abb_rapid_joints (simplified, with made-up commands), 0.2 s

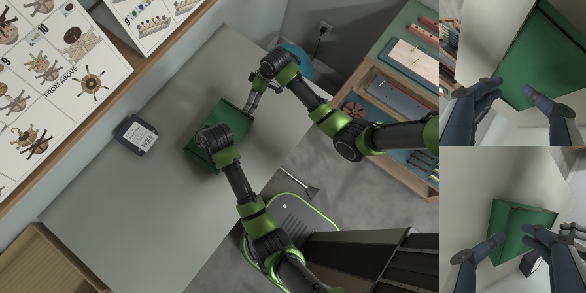R joints 9 11 88 4 -86 -119, 551 -206 110, -4 63 -78, -41 70 59, 26, tips 0 -21 144, 12 22 146, -12 22 146. L joints -24 14 90 -10 -78 -113, 549 -40 135, -8 -46 -89, 80 50 -33, 32, tips 0 24 145, 12 -24 147, -12 -25 147. Torso joints 787. Base. Camera 336 223 1159, 18 -22 -96, -78 -63 -1
T_ROB_R: MoveAbsJ [9.4,11.5,87.7,3.9,-86.4,-119.4], v10, fine, tool0;
T_ROB_R: g_MoveTo 26.4;
T_ROB_R: Set_thumb [0.0,-21.4,144.1];
T_ROB_R: Set_index [11.5,22.3,145.9];
T_ROB_R: Set_middle [-11.5,22.1,145.9];
T_ROB_L: MoveAbsJ [-24.4,13.8,89.6,-9.8,-77.9,-113.2], v10, fine, tool0;
T_ROB_L: g_MoveTo 31.8;
T_ROB_L: Set_thumb [0.0,24.2,145.5];
T_ROB_L: Set_index [11.5,-24.4,146.8];
T_ROB_L: Set_middle [-11.5,-25.1,146.7];
Set_torso [787.4];
Set_base [0.0,0.0,0.0];

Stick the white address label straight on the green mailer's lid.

T_ROB_R: MoveAbsJ [4.0,8.8,94.8,0.2,-76.6,-132.3], v150, fine, tool0;
T_ROB_R: g_MoveTo 29.3;
T_ROB_R: Set_thumb [0.0,-24.4,146.1];
T_ROB_R: Set_index [11.5,23.3,146.9];
T_ROB_R: Set_middle [-11.5,23.1,146.9];
T_ROB_L: MoveAbsJ [-21.8,10.7,91.9,-13.6,-76.8,-91.5], v150, fine, tool0;
T_ROB_L: g_MoveTo 27.2;
T_ROB_L: Set_thumb [0.0,22.2,144.5];
T_ROB_L: Set_index [11.5,-21.4,145.8];
T_ROB_L: Set_middle [-11.5,-23.1,145.8];
Set_base [-0.1,0.1,0.0];
